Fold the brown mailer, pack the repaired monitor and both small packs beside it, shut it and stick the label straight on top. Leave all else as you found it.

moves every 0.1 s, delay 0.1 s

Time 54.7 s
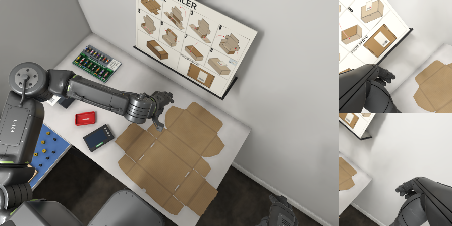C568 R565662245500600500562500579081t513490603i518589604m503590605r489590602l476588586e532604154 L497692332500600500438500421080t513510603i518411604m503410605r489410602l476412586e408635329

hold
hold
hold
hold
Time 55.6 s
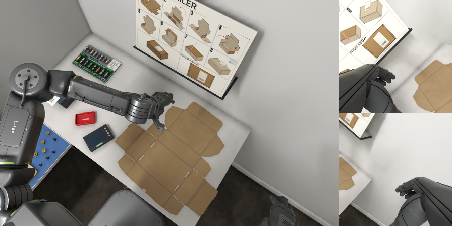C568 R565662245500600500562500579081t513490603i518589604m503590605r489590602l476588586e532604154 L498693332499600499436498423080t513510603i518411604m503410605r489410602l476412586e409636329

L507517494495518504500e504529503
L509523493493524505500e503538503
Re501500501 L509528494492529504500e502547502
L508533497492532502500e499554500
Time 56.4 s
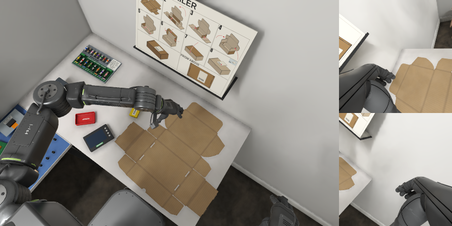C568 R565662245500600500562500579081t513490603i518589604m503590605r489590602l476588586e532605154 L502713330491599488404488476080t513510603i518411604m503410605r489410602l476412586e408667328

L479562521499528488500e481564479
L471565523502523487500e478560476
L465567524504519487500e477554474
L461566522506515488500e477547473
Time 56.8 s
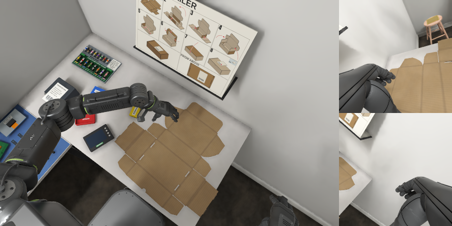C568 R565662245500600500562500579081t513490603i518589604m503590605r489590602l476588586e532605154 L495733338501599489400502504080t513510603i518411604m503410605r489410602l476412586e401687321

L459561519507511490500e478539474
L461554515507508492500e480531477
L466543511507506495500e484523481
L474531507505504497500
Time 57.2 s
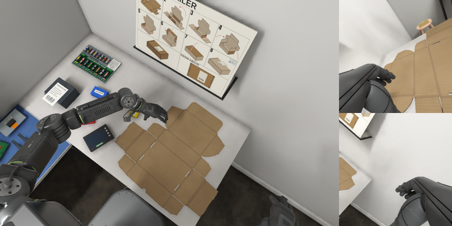C568 R565662245500600500562500579081t513490603i518589604m503590605r489590602l476588586e532605154 L483752344511599495402511516080t513510603i518411604m503410605r489410602l476412586e394699314

L484518504
L492508502502501499500
hold
hold
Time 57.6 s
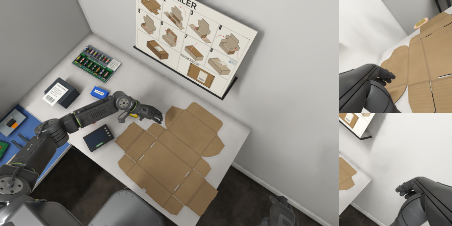C568 R565662245500600500562500579081t513490603i518589604m503590605r489590602l476588586e532605154 L479756345512599498402512518080t513510603i518411604m503410605r489410602l476412586e392701312

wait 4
L498499499
hold
hold
L499499499
hold
hold
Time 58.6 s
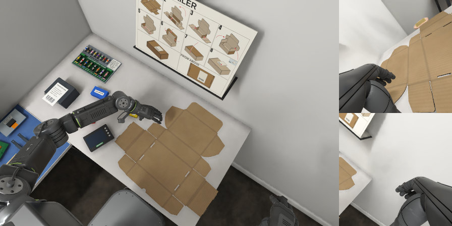C568 R565662245500600500562500579081t513490603i518589604m503590605r489590602l476588586e532605154 L479756345512599498402512518080t513510603i518411604m503410605r489410602l476412586e392701312

R499500499
R501502499501499500500
R505506498503498501500
R510512496505497502500e513524491
R516520495507496502500e518537486
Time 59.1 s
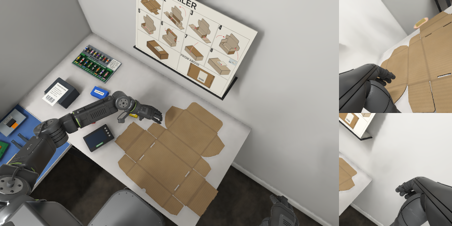C568 R567663244499600503560499580081t513490603i518589604m503590605r489590602l476588586e533608152 L479756345512599498402512518080t513510603i518411604m503410605r489410602l476412586e392701312

R522529493508494502500e521550484
R528539493509493502500e523563484
R529551495510491502500e523575488
R525564500510490502500e521587492
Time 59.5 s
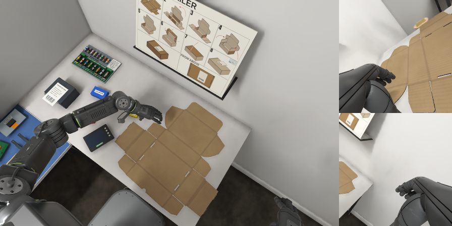C568 R575675243495599512554492584081t513490603i518589604m503590605r489590602l476588586e540626147 L479756345512599498402512518080t513510603i518411604m503410605r489410602l476412586e392700312

R517576508509488502500
R505586520509486501500e513600511
R493594530507483500500e508602524
R483600540504480499500e502601536
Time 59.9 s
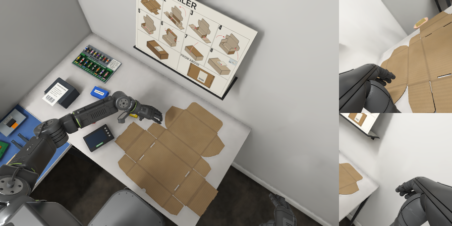C568 R579701248491597521542484590081t513490603i518589604m503590605r489590602l476588586e545657149 L479756345512599498402512518080t513510603i518411604m503410605r489410602l476412586e392700312

R474603548501475497500e498594550
R465601555498471494500e494582561
R454593559497468492500e491569568
R446580561497466491500e489555570
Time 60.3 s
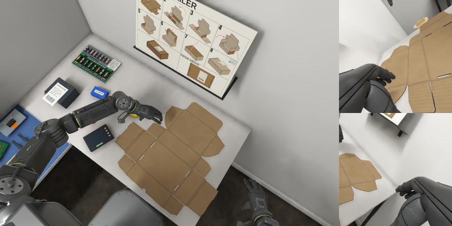C568 R571734264489598518513484598081t513490603i518589604m503590605r489590602l476588586e544686166 L479756345512599498402512518080t513510603i518411604m503410605r489410602l476412586e392700312

R443565558497467490500e488542568
R446549552498470490500e488530561
R454535542499474491500e489520551
R465523530500481493500e491512538
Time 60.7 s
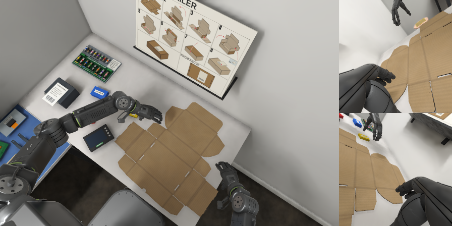C568 R554753282494599512477487597081t513490603i518589604m503590605r489590602l476588586e541697186 L479756345512599498402512518080t513510603i518411604m503410605r489410602l476412586e392701312

R477513518501488496500
hold
hold
hold
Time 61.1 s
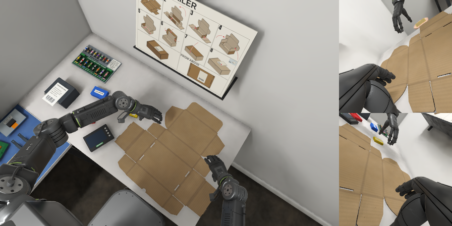C568 R548757286496599512467488593081t513490603i518589604m503590605r489590602l476588586e539699191 L479756345512599498402512518080t513510603i518411604m503410605r489410602l476412586e392700312

hold
hold
hold
hold
R499498499
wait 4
Lm500503500
Li498500500m500520498r500513501l500504502
Li496500500m501543484r500537494l502524506
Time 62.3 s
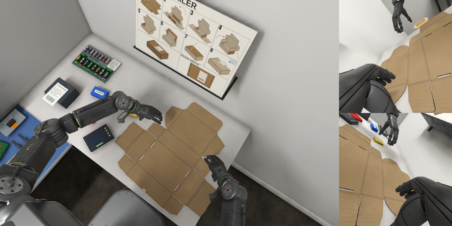C568 R548756286496599512467487593081t513490603i518589604m503590605r489590602l476588586e539699191 L479756345512599498402512518080t513510603i518411604m503412605r489410602l476412586e392700312

Li496500500m502547463r502553471l505549493
Li497500500m501531463r502542456l506550470
Lm501512476l504530460
Ll502508472
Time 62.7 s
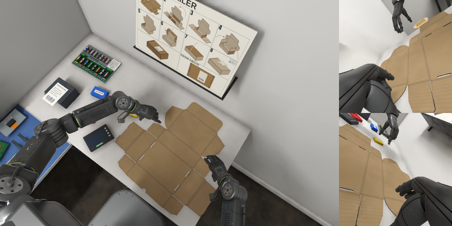C568 R548756286496599512467487593081t513490603i518589604m503590605r489590602l476588586e539699191 L479756345512599498402512518061t513510603i513411604m505462570r491466569l482466571e392700312

Lm500501495l500499488
Lr500500498
Rm500497500 Lm500500497r500500498l500500498
Ri498500500m500480498r500487501l500496502
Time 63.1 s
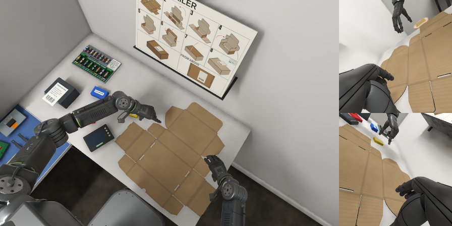C568 R548756286496599512467487593081t513490603i518589604m503590605r489590602l476588586e539699191 L479756345512599498402512518061t513511603i513411604m505463563r491467558l482467551e392700312

Ri496500500m501457483r500463494l502476506 Lr500500498l500500499
Ri495500500m502453463r502447471l505451493
Rm501469463r502458456l506450469
Rm501488476r502482463l504470462 Lr500499499
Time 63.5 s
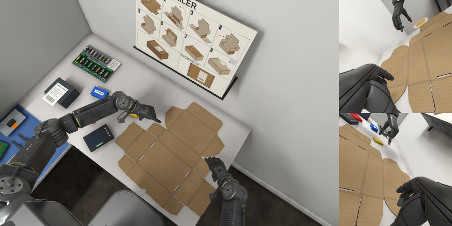C568 R548756286496599512467487593063t513490603i514589604m504542580r490543587l479550588e539699191 L479756345512599498402512518061t513511603i513411604m505463563r491467556l482467550e392700312

Rr501496482l501492471
Rm500499495
Rt500501501i500498501r500499496l500501495 Lt500498500i500501500
R499501499t500507501i500493500 L499501499t500493501i500507501
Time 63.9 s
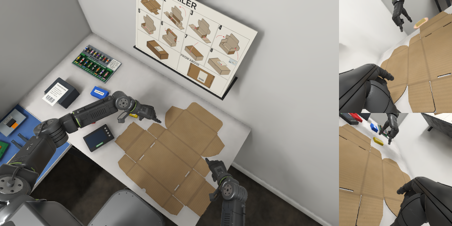C568 R548756286496599512467487593060t513489603i513587604m505537564r492533559l482532552e539699191 L479756345512599498402512518061t513511603i513411604m505463563r491466556l482467550e392700312

R499503499t500510499i500488493r500501497 L499503499t500490499i500511496
R499505500t500512494i500488489 L499505500t500488494i500515489
R500506500i500490487 L500506500t500486487i500513487
R500506500i501491492 L500506500t500490488i500510491
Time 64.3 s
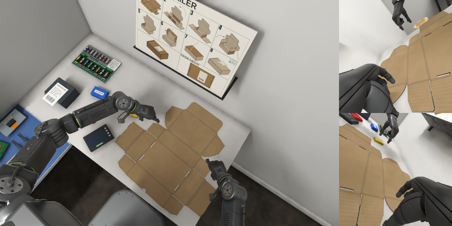C568 R548757286496599512467487593040t513502602i513573597m505537562r492534556l482533550e539699192 L479757345512599498402512518040t513498601i513427598m505463563r491466556l482467550e392701311

R500506500i500496496 L500506500t500491492i500503496
R499506500t499496491i501497499 L500506499t500498497i500503499
R499506500t499500488i500499500 L500506499t500499499i500503499
R500506499t500508491 L499506499t500497499i501506499m500500499r500500499l500500499
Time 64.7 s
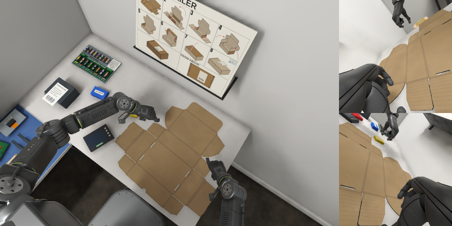C568 R548760287496599512467487593034t513505598i513566591m505537562r492534556l482533550e538700192 L479760345512599498402512518027t513489591i513433591m505463563r491466556l482467550e393702311

R500506499t499503500i500496499 L499506500t500498500i500501500m501500500r501500500l501500500
R499506500t499498501i500499500 L499506500m501500500r501500500
R499506500t500502498 L500506500m500500501r500500501
R499505500t500501496 Lr499500500
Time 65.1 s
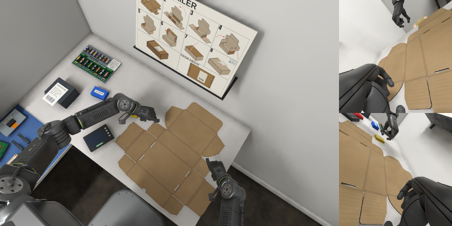C568 R549762287496599512467487593030t513508595i513564591m505537562r492534556l482533550e537701193 L479762346512599498402512518024t513487591i513436591m506463562r492466555l483467550e394702310

Rt500502496i500501500 Li500499500m499500500
Rt500503498
hold
hold
